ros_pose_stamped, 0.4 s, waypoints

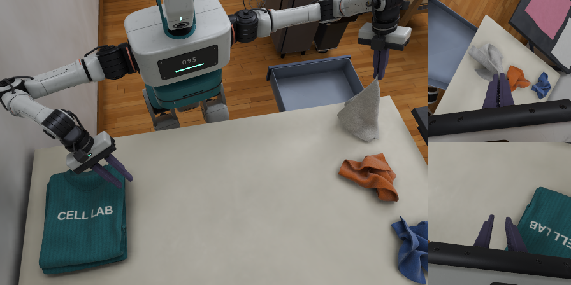R 430 -312 1003, 38 31 -87, 16 -95 -26, 28. L 397 571 1089, 32 18 -93, 81 45 37, 3. Base. Camera 830 -144 1871, -44 14 -89, 34 94 -2
right_pose: {position: {x: 0.4297, y: -0.3124, z: 1.0032}, orientation: {x: -0.966, y: -0.050, z: -0.205, w: 0.147}}
right_gripper: {position: 0.0284}
left_pose: {position: {x: 0.3973, y: 0.5709, z: 1.0893}, orientation: {x: 0.496, y: 0.847, z: 0.163, w: 0.095}}
left_gripper: {position: 0.0029}
base: {forward: 0.0000, left: 0.0000, turn_left: 0.000}

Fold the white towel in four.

right_pose: {position: {x: 0.4208, y: -0.2873, z: 1.0062}, orientation: {x: -0.940, y: -0.168, z: -0.231, w: 0.185}}
left_pose: {position: {x: 0.4073, y: 0.5161, z: 1.1478}, orientation: {x: 0.546, y: 0.806, z: 0.183, w: 0.139}}
left_gripper: {position: 0.0003}
